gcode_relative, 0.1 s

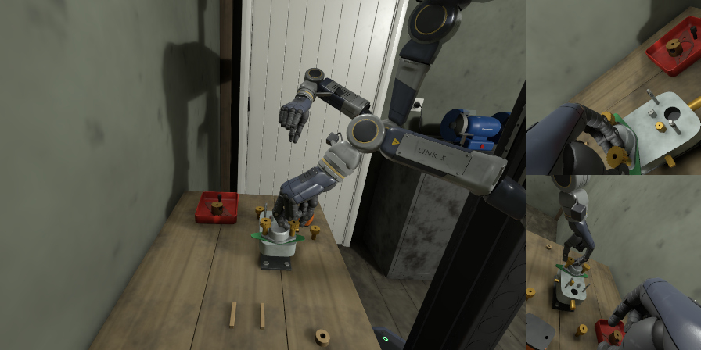R 396 -257 227, 16 27 -95, 48 82 31, 10, tips 15 29 125, 15 65 125, 6 43 74, -10 40 66, -21 39 59. L 425 37 114, -1 0 -100, -100 -2 1, 18, tips 16 -32 124, 23 -65 125, 6 -65 125, -10 -40 61, -21 -40 55. Base. Camera 534 518 430, -6 -92 -39, -100 4 6

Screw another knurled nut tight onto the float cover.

T1 G91 G1 X0.0 Y0.0 Z0.0 A0.0 B0.0 C0.0 S10.1
T2 G91 G1 X0.0 Y0.0 Z0.0 A-0.4 B0.0 C-9.2 S2.9
T2 M100 (little) -0.3 -1.1 -0.7
